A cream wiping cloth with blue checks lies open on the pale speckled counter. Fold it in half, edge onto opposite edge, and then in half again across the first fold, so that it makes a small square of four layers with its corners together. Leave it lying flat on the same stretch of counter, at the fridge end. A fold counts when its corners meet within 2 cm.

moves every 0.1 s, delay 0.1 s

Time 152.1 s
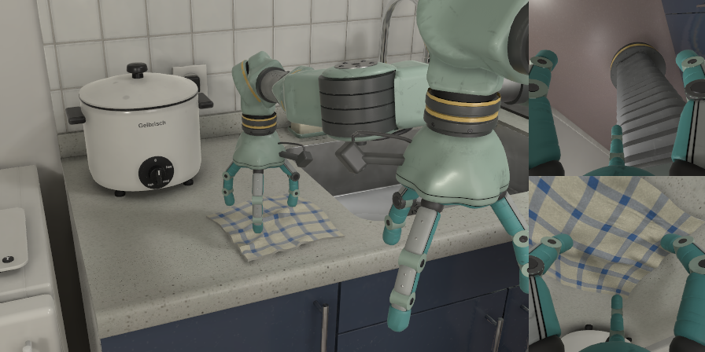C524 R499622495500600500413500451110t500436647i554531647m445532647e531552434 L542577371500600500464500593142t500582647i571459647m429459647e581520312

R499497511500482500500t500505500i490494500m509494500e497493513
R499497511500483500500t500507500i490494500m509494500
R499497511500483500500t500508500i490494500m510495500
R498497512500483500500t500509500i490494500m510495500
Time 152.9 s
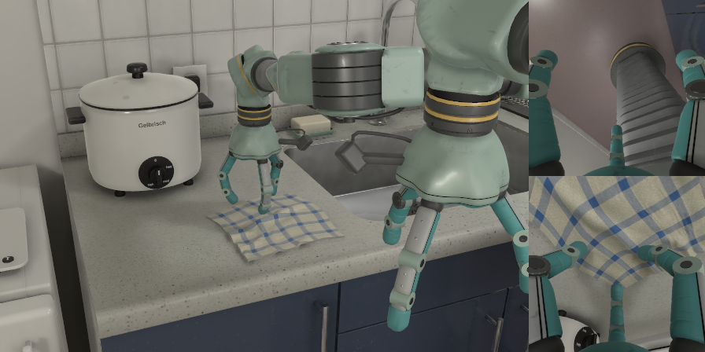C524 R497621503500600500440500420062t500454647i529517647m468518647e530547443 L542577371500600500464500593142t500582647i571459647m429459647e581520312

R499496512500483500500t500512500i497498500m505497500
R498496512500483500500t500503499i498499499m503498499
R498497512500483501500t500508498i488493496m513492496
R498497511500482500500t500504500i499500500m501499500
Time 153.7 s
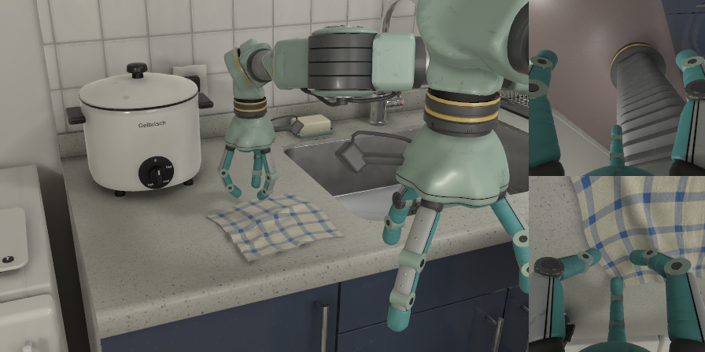C524 R495621511500600500478500402039t500470646i523513646m477513646e529544452 L542577371500600500464500593142t500582647i571459647m429459647e581520312

R499496512500482500500i502501501
R498496511500483500500
R499496511500483500500
R498497511500483500500
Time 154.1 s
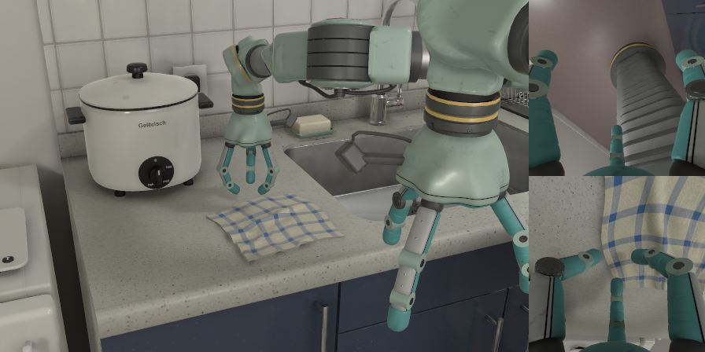C524 R494620516500600500499500400042t500470646i525514646m475514646e529543457 L542577371500600500464500593142t500582647i571459647m429459647e581520312

R499497511500483500500
R498497511500483501500
R499497512500482501500e502496517
R499497512500482501500
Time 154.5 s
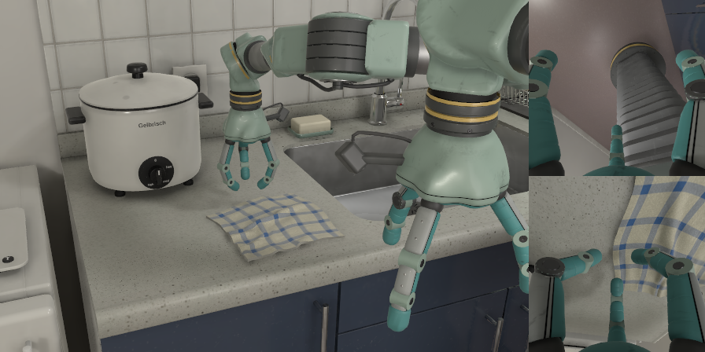C524 R493620520500600499519499402042t500471646i525514646m475514646e530542463 L542577371500600500464500593142t500582647i571459647m429459647e581520312

R498496511500483500500
R499497510501484500500
R499497507501489500500
hold
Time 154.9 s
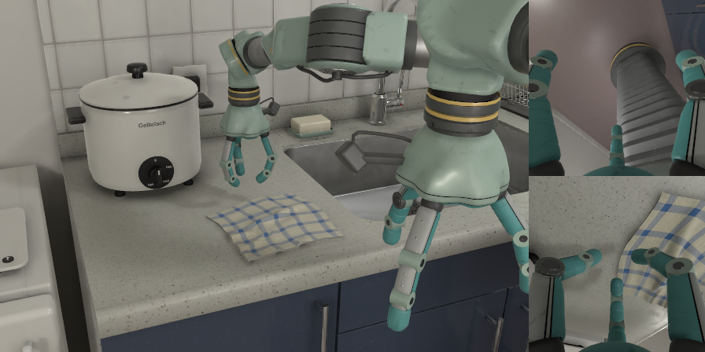C524 R492619524500600500539500408042t500471646i525514646m475514646e530540467 L542577371500600500464500593142t500582647i571459647m429459647e581520312

R501498500500498500500
R502498499
hold
hold
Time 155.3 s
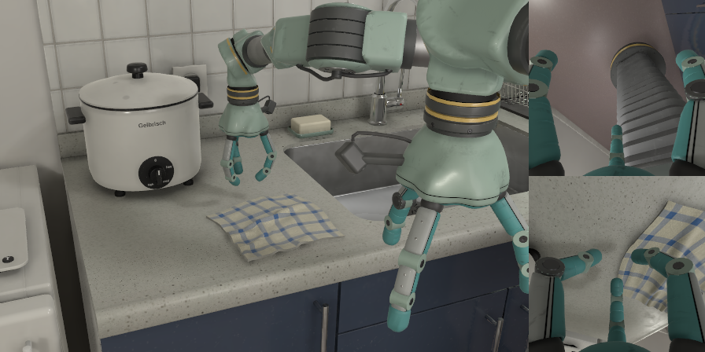C524 R492619524500600500542500409042t500471646i525514646m475514646e530540468 L542577371500600500464500593142t500582647i571459647m429459647e581520312

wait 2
Re499513498
R502498500e499526495 Le499500502
Re499537493
Re500540496
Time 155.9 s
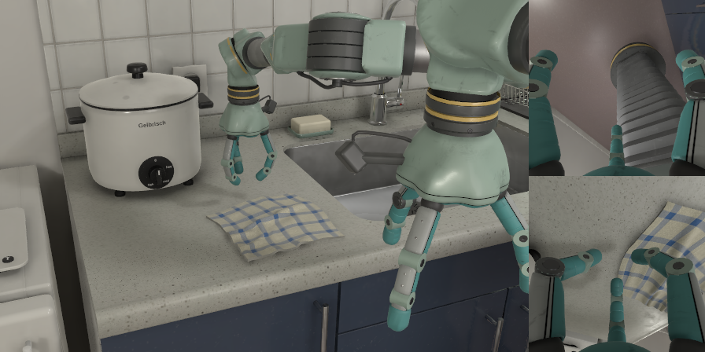C524 R492619525500600500542500409042t500471646i525514646m475514646e530546466 L542577371500600500464500593142t500582647i571459647m429459647e581520312

Re502539498
Re504538501
Re506539504
Re507538509
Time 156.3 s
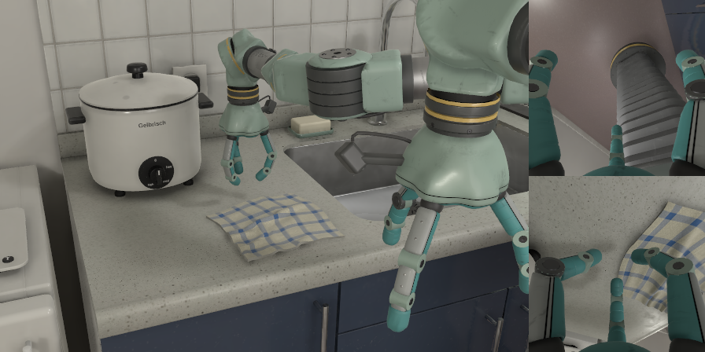C524 R492619524500600500542500409042t500471646i525514646m475514646e531559465 L542577371500600500464500593142t500582647i571459647m429459647e581520312

R502499499e509537511
Re511536514
Re512534518
Re514532521
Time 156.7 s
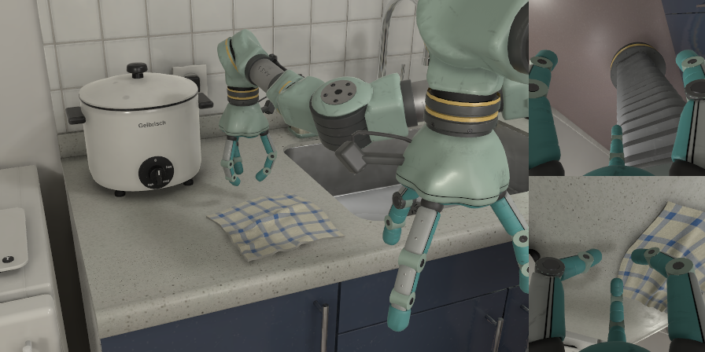C524 R492619524500600500542500409042t500471646i525514646m475514646e534572469 L542577371500600500464500593142t500582647i571459647m429459647e581520312

Re515529523
Re516526526
Re516522527
hold
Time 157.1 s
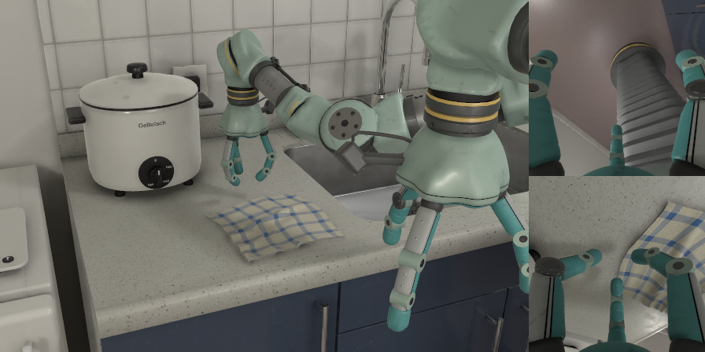C524 R492619524500600500542500409042t500471646i525514646m475514646e539581477 L542577371500600500464500593142t500582647i571459647m429459647e581520312

hold
hold
hold
R511504496500501501500
R519511494500503501500e503516483
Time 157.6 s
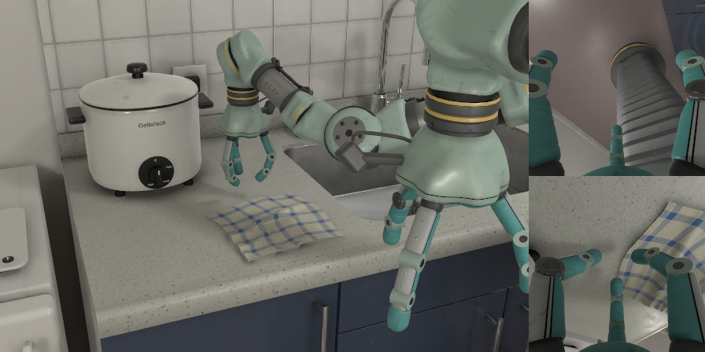C524 R492619524500600500542500409042t500471646i525514646m475514646e541584478 L542577371500600500464500593142t500582647i571459647m429459647e581520312

R520515494e503516480
R516514495500503500500e502511485
R509513497e502508493
R505512498e502506497
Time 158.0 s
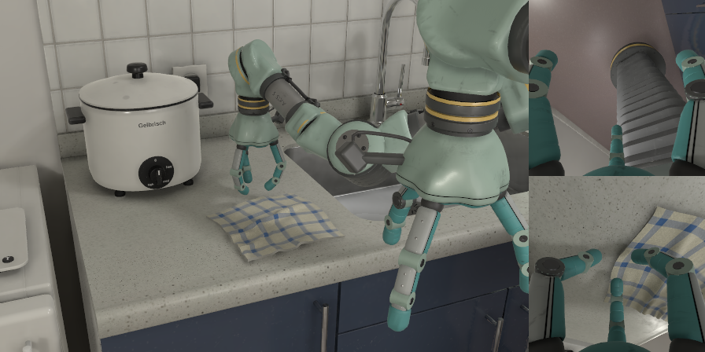C524 R497625523499600500539500408042t500471646i525514646m475514646e542588472 L542577371500600500464500593142t500582647i571459647m429459647e581519312

R503512499e502505499
R502511500e502503500
R502507499
hold
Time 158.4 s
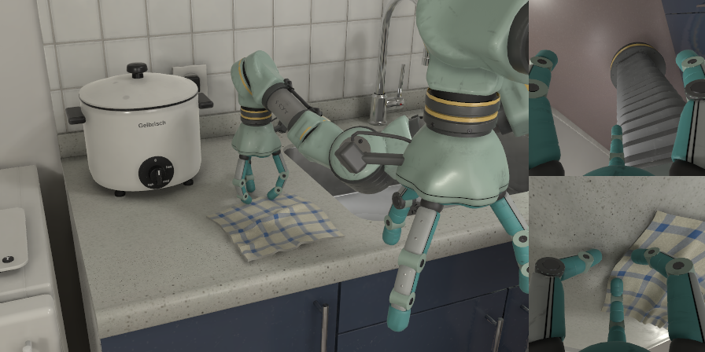C524 R498629523500600500538500408042t500471646i525514646m475514646e542590472 L542577371500600500464500593142t500582647i571459647m429459647e581519312

hold
Ri501501501
Rm500501501
hold
hold
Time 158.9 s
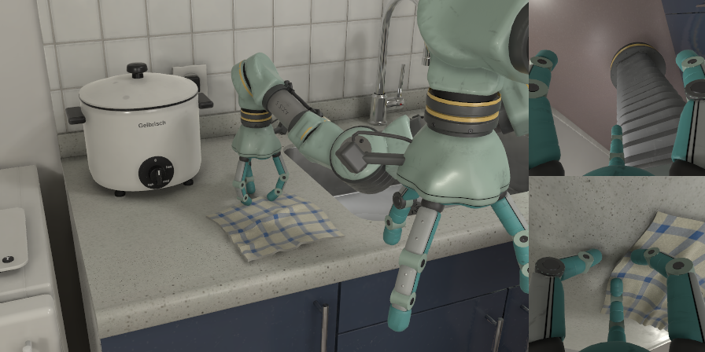C524 R498629523500600500538500408041t500470646i525514646m475514646e542590472 L542577371500600500464500593142t500582647i571459647m429459647e581519312

Ri501501501e505507507
Re509511512
Rt500504500i497498500m504498500
R502502498500499500500i496498500
Rt500504500
